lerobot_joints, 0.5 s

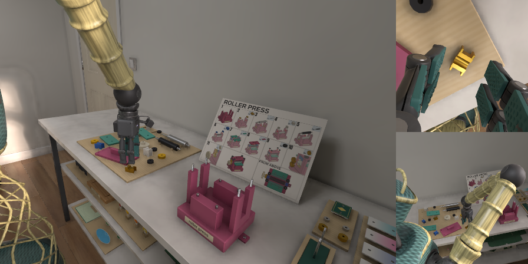R joints 131 24 30 120 -66 -42 82, 621 -129 76, -1 0 -100, -30 -95 0, 49. Torso joints 617. Base. Camera 634 -856 442, 30 89 -35, 95 -29 7
{"j1.pos": 131.0, "j2.pos": 23.5, "j3.pos": 30.3, "j4.pos": 120.0, "j5.pos": -66.1, "j6.pos": -41.7, "j7.pos": 82.4, "grip.pos": 43, "t1.pos": 617.2, "forward.pos": 0.0, "left.pos": 0.0, "turn_left.pos": 0.0}

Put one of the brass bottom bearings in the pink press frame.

{"j1.pos": 131.9, "j2.pos": 21.6, "j3.pos": 28.7, "j4.pos": 119.8, "j5.pos": -63.7, "j6.pos": -40.0, "j7.pos": 94.9, "grip.pos": 43, "t1.pos": 616.9, "forward.pos": 0.2, "left.pos": 0.0, "turn_left.pos": 0.0}
